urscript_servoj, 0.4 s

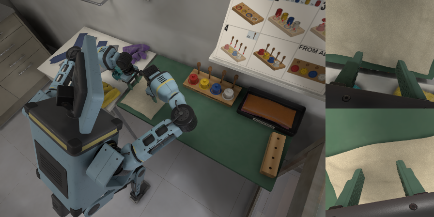R joints 137 29 -97 102 101 -87 159, 507 -108 868, 0 -1 -100, -100 -5 0, 54. L joints 131 25 -89 100 97 -93 -13, 502 80 867, -2 0 -100, -100 -4 2, 55. Torso joints 289. Base. Camera 93 -624 1813, 33 40 -85, 59 -79 -15
servoj([2.3936, 0.5093, -1.6962, 1.7743, 1.7542, -1.5258, 2.7713]) # right
rq_move(130) # right
servoj([2.2834, 0.4405, -1.5615, 1.7399, 1.6962, -1.6164, -0.2245]) # left
rq_move(128) # left
set_torso([0.289])
set_base([0.000, 0.000, 0.0000])

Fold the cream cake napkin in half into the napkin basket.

servoj([2.3846, 0.5108, -1.6996, 1.7760, 1.7457, -1.5189, 2.7697]) # right
servoj([2.2777, 0.4387, -1.5655, 1.7414, 1.6886, -1.6122, -0.2210]) # left
